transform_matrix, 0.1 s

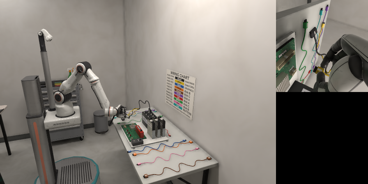R 630 -136 105, 90 5 -42, -8 99 -7, 4, tips 25 49 155, 25 84 157, 9 64 89, -14 62 79, -31 59 72. Base. Camera 197 -1598 814, 33 90 -29, 94 -34 -1
matrix: -0.417 -0.084 0.905 0.630 -0.103 0.994 0.045 -0.136 -0.903 -0.075 -0.423 0.105; gripper: 0.004; thumb: 0.025 0.049 0.155; index: 0.025 0.084 0.157; middle: 0.009 0.064 0.089; ring: -0.014 0.062 0.079; little: -0.031 0.059 0.072
base: 0.000 0.000 0.000

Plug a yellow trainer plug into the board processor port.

matrix: -0.418 -0.048 0.907 0.649 -0.073 0.997 0.019 -0.152 -0.906 -0.058 -0.420 0.078; gripper: 0.000; thumb: 0.027 0.066 0.146; index: 0.028 0.068 0.148; little: -0.031 0.059 0.071
